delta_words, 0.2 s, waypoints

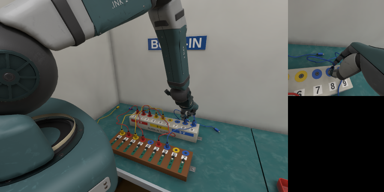R 197 405 639, -14 95 29, 90 0 44, 7, tips 15 31 124, 16 62 126, 6 43 74. Base. Camera 508, -2 39 92, 100 6 0

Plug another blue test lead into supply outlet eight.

R up 1 close 6t500507500i501490500m500500500 B500500500
